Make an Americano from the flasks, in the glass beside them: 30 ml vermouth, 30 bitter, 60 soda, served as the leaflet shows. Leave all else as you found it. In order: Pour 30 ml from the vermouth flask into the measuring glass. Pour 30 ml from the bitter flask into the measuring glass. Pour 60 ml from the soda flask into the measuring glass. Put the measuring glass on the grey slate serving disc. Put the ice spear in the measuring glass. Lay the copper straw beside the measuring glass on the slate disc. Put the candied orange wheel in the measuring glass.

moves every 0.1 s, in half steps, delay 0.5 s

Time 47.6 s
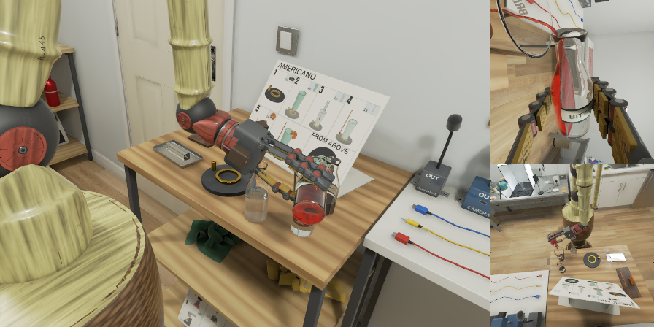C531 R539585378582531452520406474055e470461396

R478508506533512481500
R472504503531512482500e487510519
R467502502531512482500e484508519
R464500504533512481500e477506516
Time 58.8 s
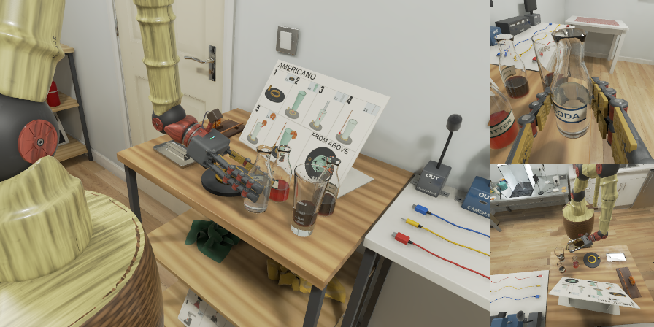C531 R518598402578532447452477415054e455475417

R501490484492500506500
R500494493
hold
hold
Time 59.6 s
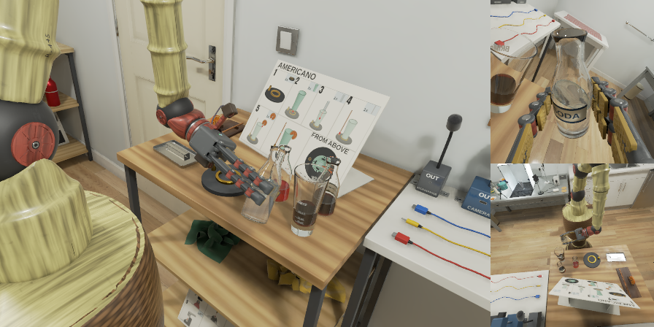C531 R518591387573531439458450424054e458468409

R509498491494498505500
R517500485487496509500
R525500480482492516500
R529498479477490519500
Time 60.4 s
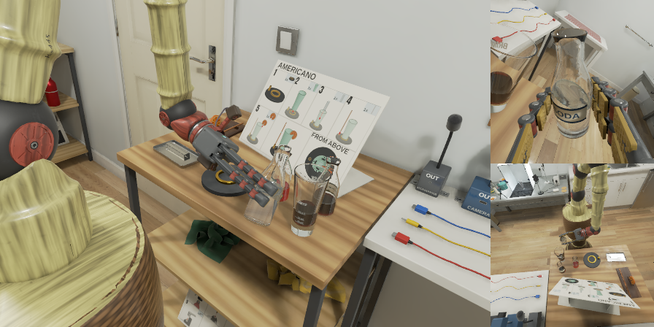C531 R522591385572531438463441428054e461468408

R523490488474490522500
R519488486474490522500
R513484488474488522500
R509480489475488520500
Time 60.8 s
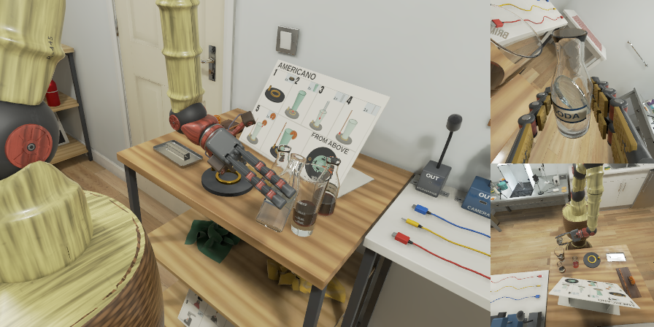C531 R529591382572531439482422440054e467468406

R507480493479490518500
R505484496483494515500
R503488498485494513500
R503486498484494512500
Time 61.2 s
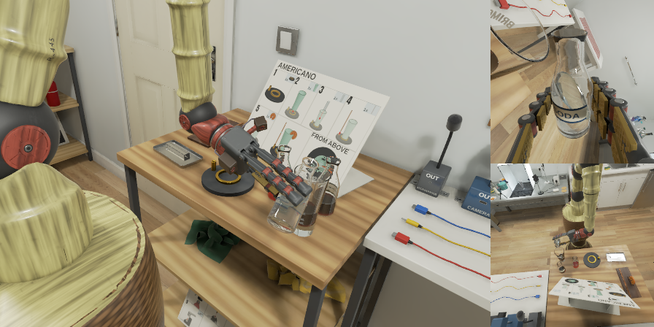C531 R533589379573531438500411455054e469466403

R505482496482492513500
R505480496482492516500
R505480496482492516500
R505482496485494513500
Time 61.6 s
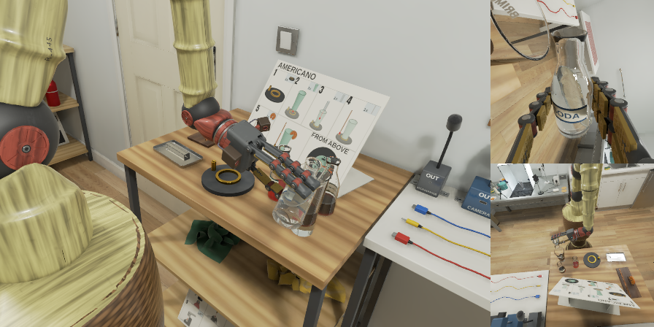C531 R534586379572531439513406468054e469464401

R505486496489496508500
R502490496494498505500
R500494497497498502500
hold
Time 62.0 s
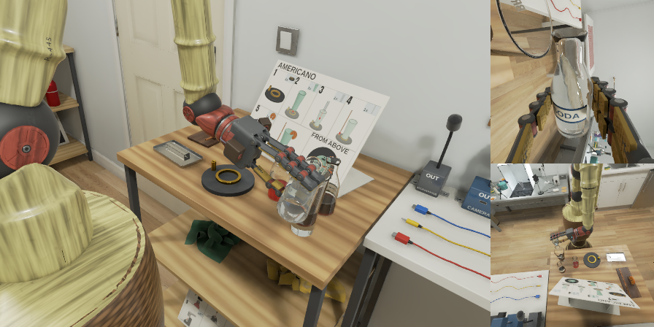C531 R535583379573531439523405480054e469461399

hold
hold
hold
hold
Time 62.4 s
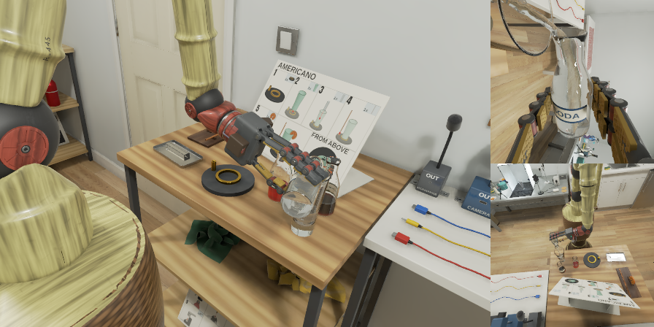C531 R536582378573531439528405486054e468460398

hold
hold
hold
hold
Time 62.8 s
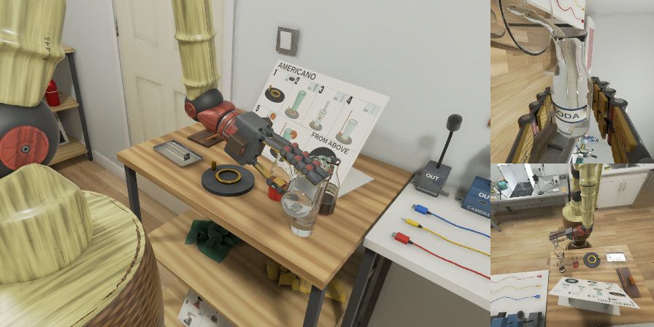C531 R536582378573531439528405486054e468460398

hold
hold
hold
hold
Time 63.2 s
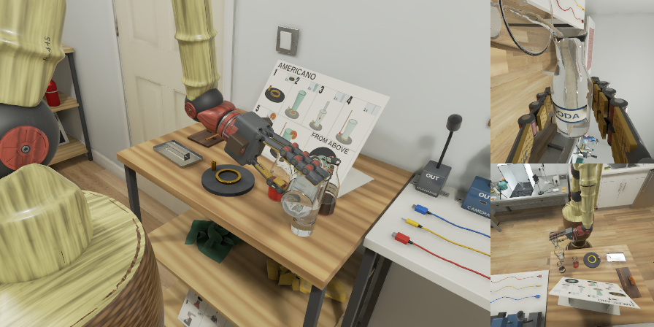C531 R536582378573531439528405486054e468460398

hold
hold
hold
hold
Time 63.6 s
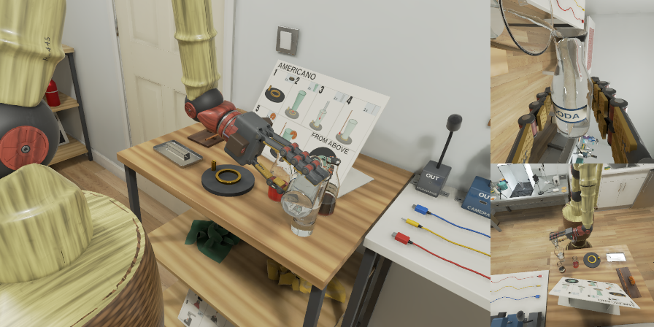C531 R536582378573531439528405486054e468460398

hold
hold
hold
R499498498
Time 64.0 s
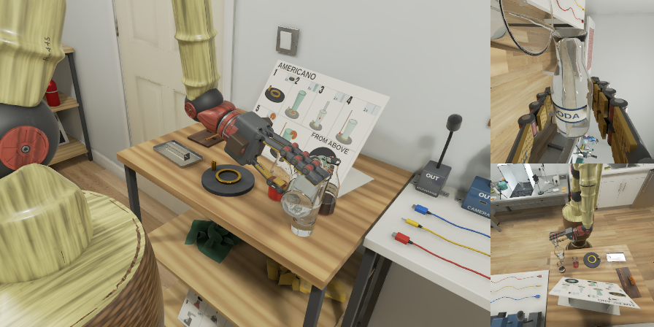C531 R536582378573531439528405486054e468460398

R496506498510504493500
R492514499520508483500
R490520500526512478500
R490520500528512477500
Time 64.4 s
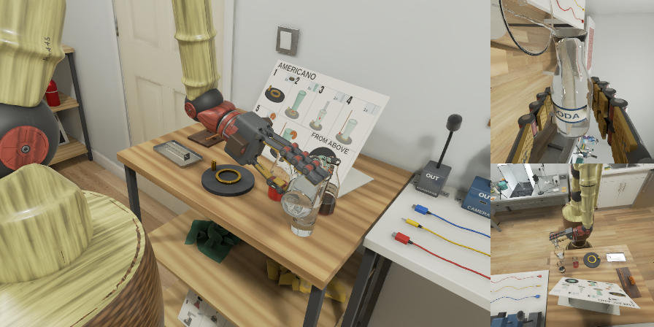C531 R536582378573531439528405486054e468460398

R490518500530512476500
R491518501528512474500
R489516505528512474500e506520525
R485512511530512476500e500518524
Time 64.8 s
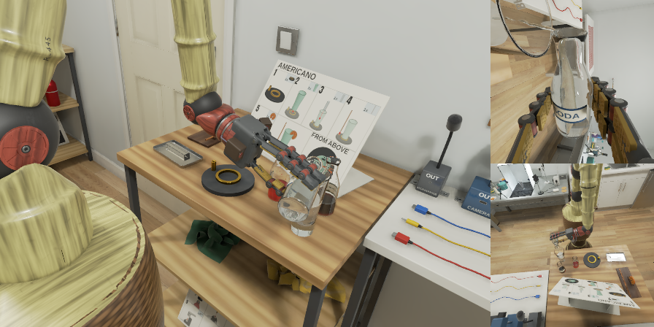C531 R534585379572531438515406470054e469463400

R481508511530512476500
R473506507528512477500
R468502506528512477500
R465500510530512476500
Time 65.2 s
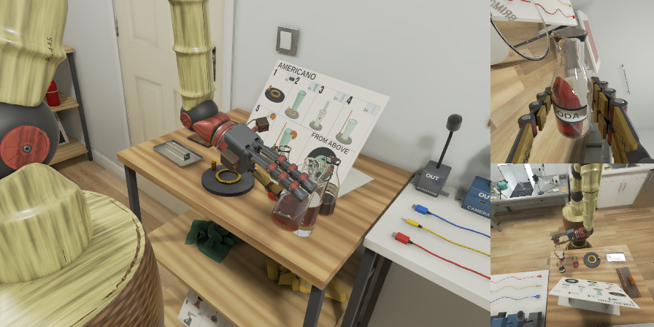C531 R533589379573530438497412453054e470467404

R465498513530514476500
R467496516528512477500
R472494516523510481500
R477494512518508484500
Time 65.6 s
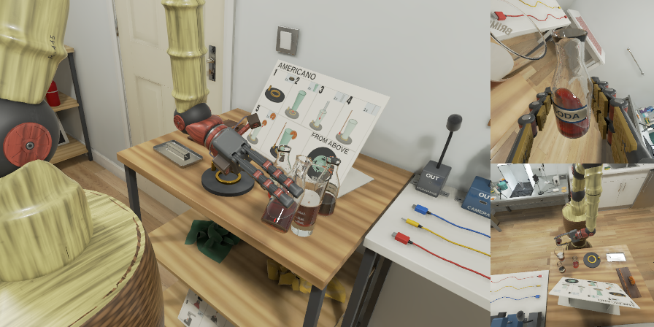C531 R527591382573531439478426437054e466468407

R487496507
R496496501503502498500
hold
hold
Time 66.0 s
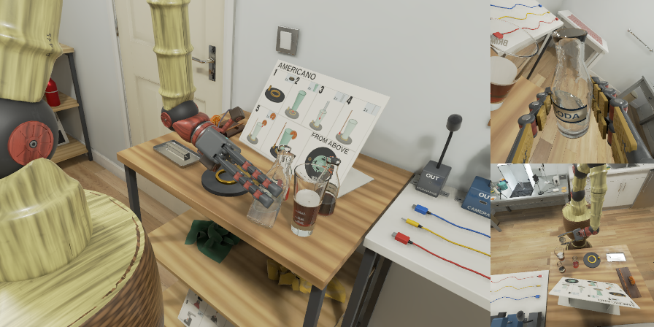C531 R519591386573531439460447425054e460468409

hold
hold
hold
hold
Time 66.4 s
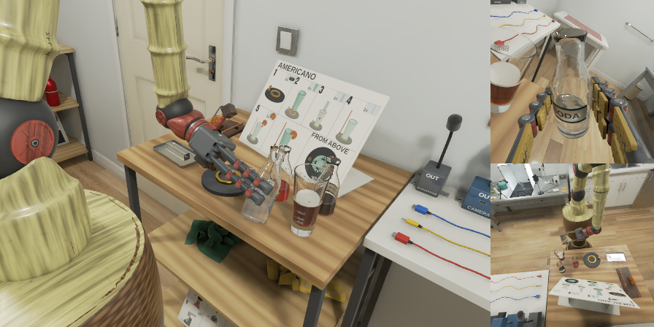C531 R518591387573531439458450424054e459468409

R507498493495498504500
R515500487489496508500
R526500481482492516500
R531498478477490519500
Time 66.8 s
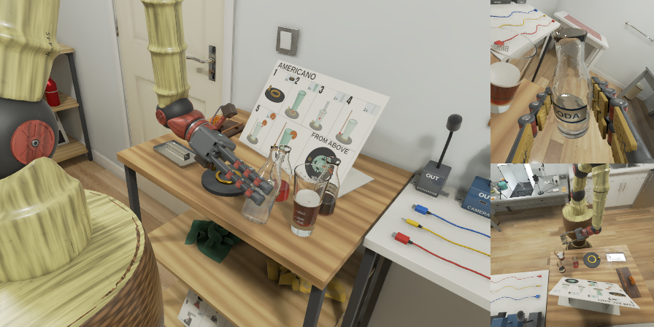C531 R518591387573531439458450424054e459468409

R532496479474488522500
R530496483474488522500
R529494486475490523500
R529492489475490523500
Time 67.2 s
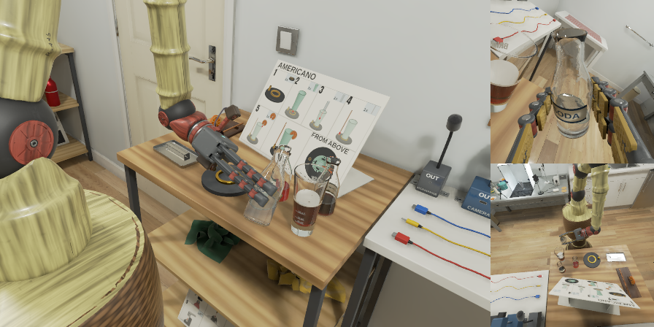C531 R521591385573531438463442428054e462468409

R523490488474488522500
R519486486474488522500
R513484488474488522500
R510480490474488522500
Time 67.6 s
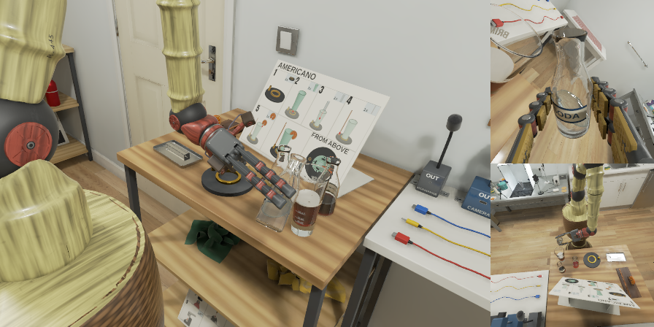C531 R529591381572531438482422440054e467468406

R507478493474488522500
R506478495476490522500
R505482496479492518500
R505484496483494515500
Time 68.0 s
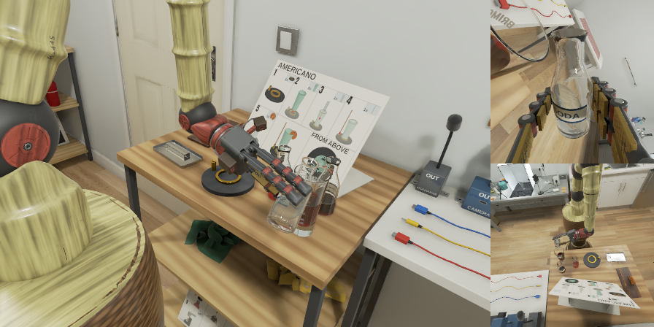C531 R533589380572531438498411454054e470466404

R505484496484494512500
R505482496485494511500
R505484496487494512500
R505484496487494512500
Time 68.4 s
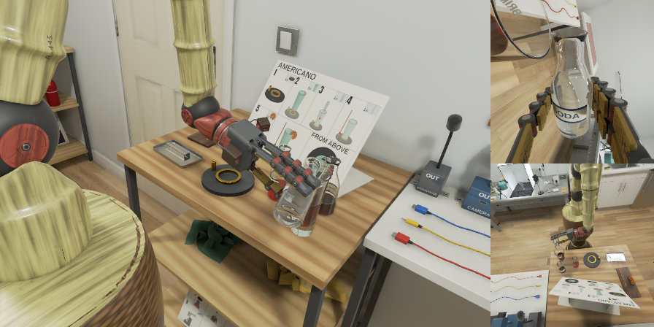C531 R534585379572531439515406470054e469463401

R502488496490496507500
hold
hold
R499498498502500499500
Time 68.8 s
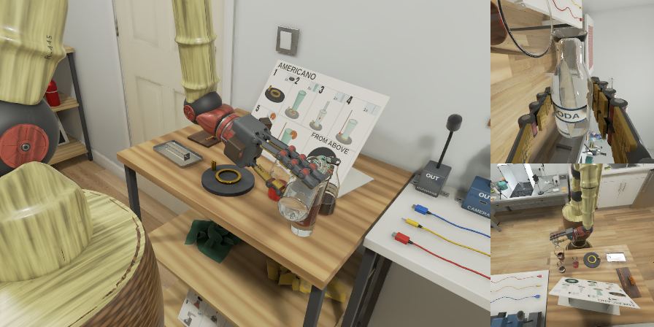C531 R536582379572531438526405483054e469461399

R496506498510504493500
R492514499520508483500
R490520500526512478500
R490520500528512477500
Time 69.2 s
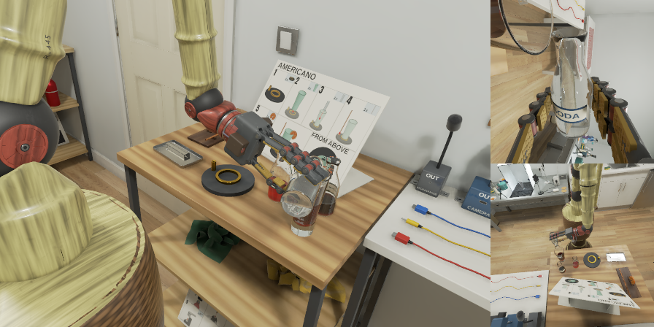C531 R536582378573530438528405486054e469460398

R491520501530512476500
R491518501530512476500
R489514505530512476500
R485512511528512474500
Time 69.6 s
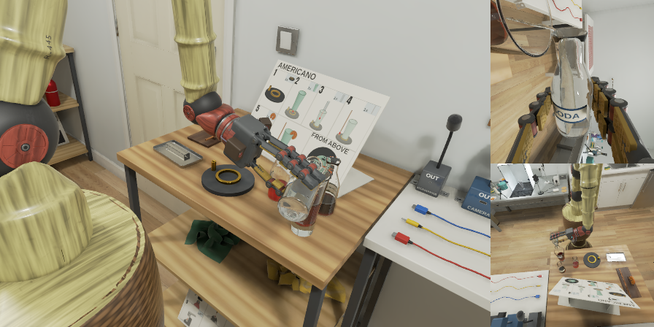C531 R534585379572531438515406471054e469462401

R480508510528512474500
R473506507530512476500
R469502508530512476500
R465500510528512477500
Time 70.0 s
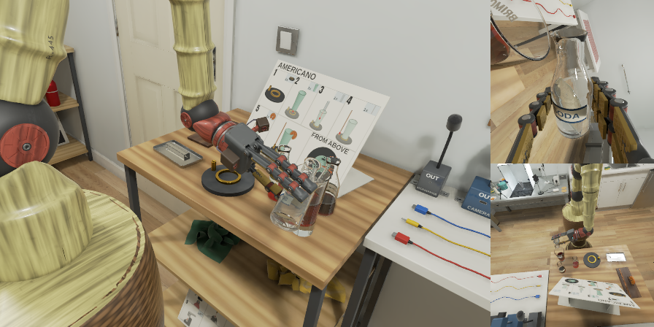C531 R532589380572531438498412453054e469466403

R466498515528512477500
R466496517528512477500
R471496514525512480500
R477494512518510484500
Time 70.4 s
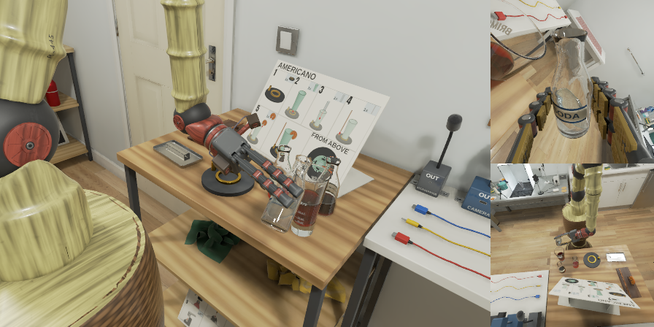C531 R526591382573531439475428435054e466468406

R487494507
R497496500503502498500
hold
hold
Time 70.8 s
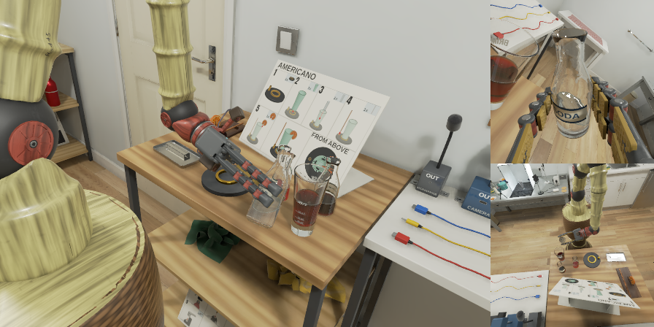C531 R520591386573531439461445426054e460468409

hold
hold
hold
hold
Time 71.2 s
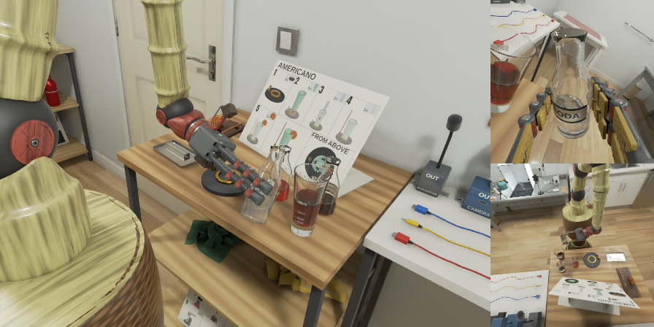C531 R518591387572531438457450425054e459468409

hold
R500502507505500496500
R500508520511500492500
R498516541519500486500
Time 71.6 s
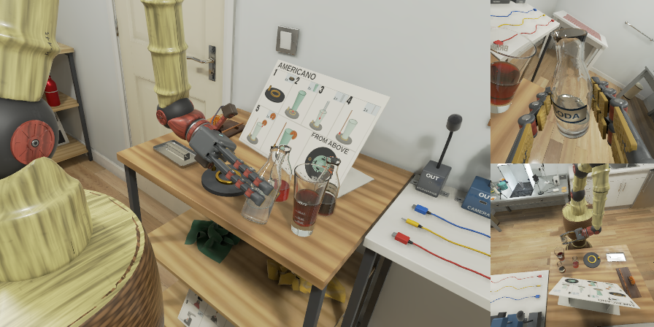C531 R518591387572531438457450425054e459468409

R498526558528498480500
R496532570534498475500
R497534574538500475500
R499536573537500476500
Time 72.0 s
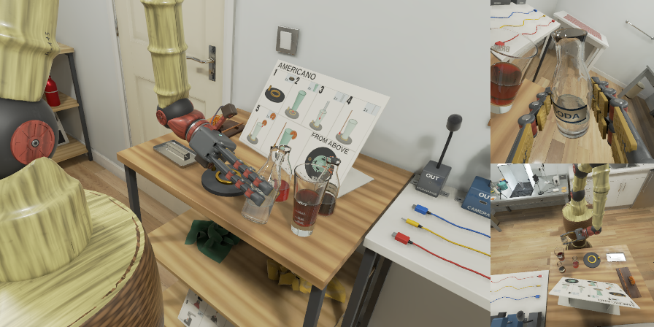C531 R518593390573531440455456422054e458469410

R499540563534498478500
R500546537522498486500
R500550510
R500540497
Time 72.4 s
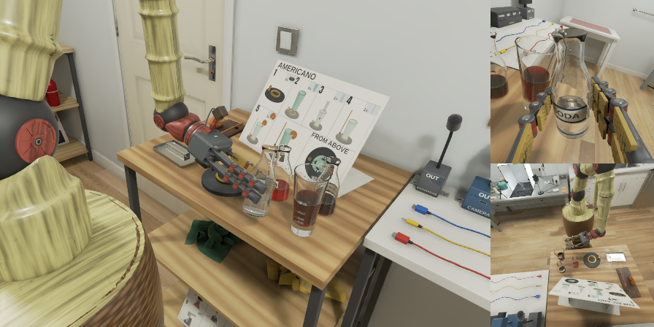C531 R518600406579532448450485415054e455476417

R499526496
R500512497
R499504496
R500500497500500500500
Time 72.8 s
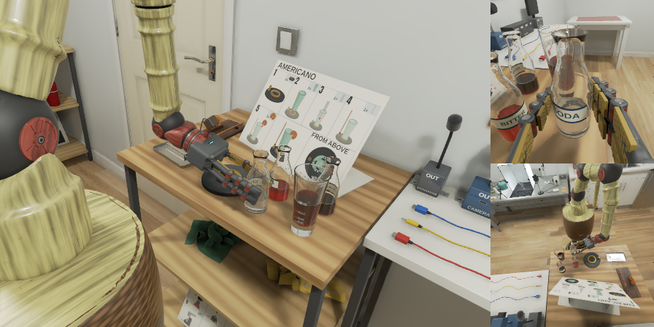C531 R517610413582531452449500414054e454486425

hold
hold
R500500497500500500534
Re507502513
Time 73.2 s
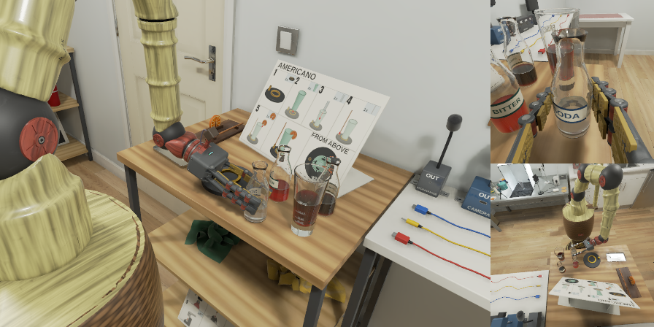C531 R517613413582531452450500414054e454489427

hold
hold
hold
hold
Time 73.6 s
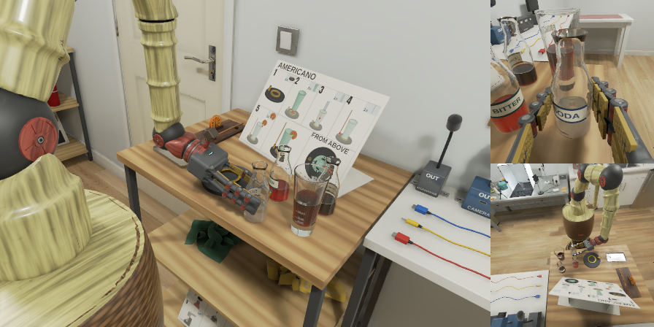C531 R517613413582530452450500414054e454490427

R499496496
hold
hold
hold
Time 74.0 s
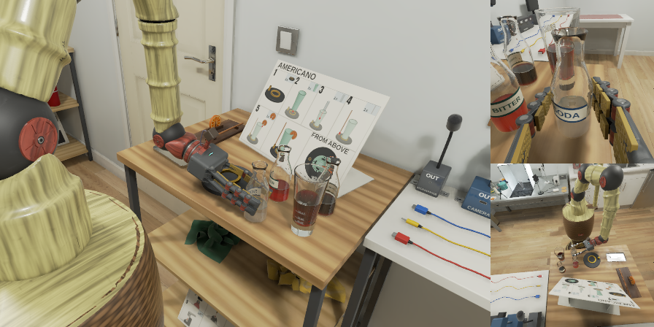C531 R518614413582531452450500414069e455490428

hold
hold
R492494503500500500518
R480488510
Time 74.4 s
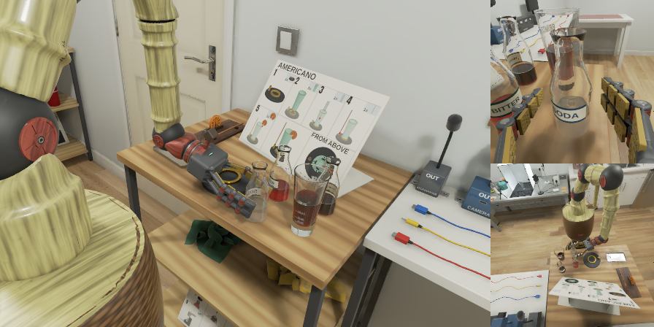C531 R517613413582531452450500414088e455490428

R459480522
R447474529503502500500
R447458529510508500500
R459444522522518499500
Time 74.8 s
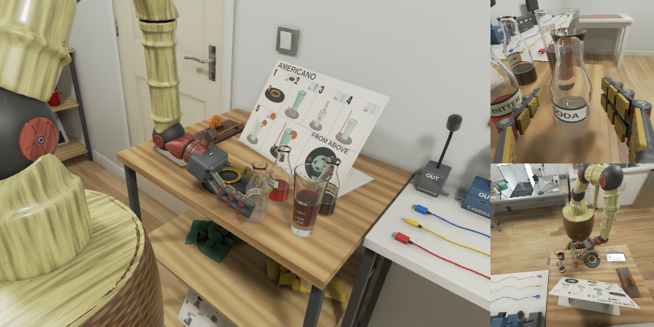C531 R516613413582531452450500414088e454490428

R487432507534530500500
R515428489543538501500
R530428480547542500500
R532434476549542499500
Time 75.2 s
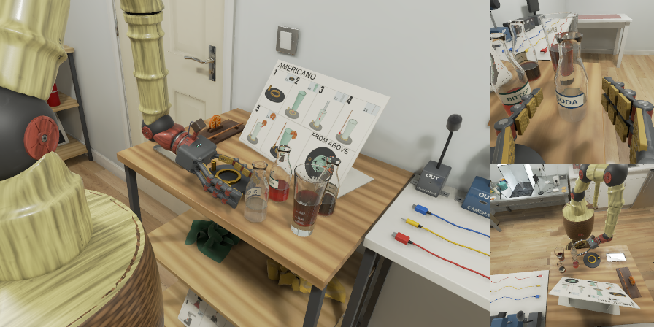C531 R507608419581532451448502415097e445485427

R532438479548542498500
R534440478546540499500
R536444479546540499500
R538450477546540499500
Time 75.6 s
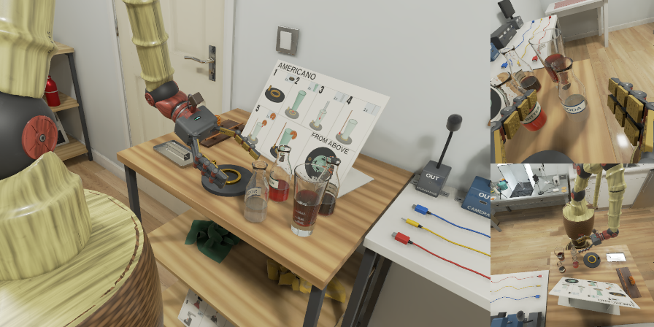C531 R508594418568547444429524434106e448467413

R540454476546540499500
R540460476546540499500
R540464476549540499500
R540470476549540499500
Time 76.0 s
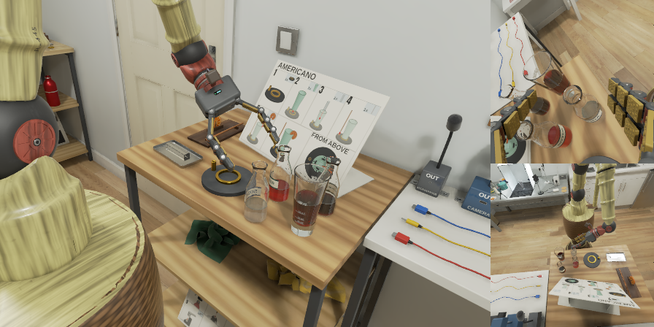C531 R515582414552566446415542469106e452453393

R541476478546540499500
R539482479546540499500
R538488480546540499500
R535494480548540498500
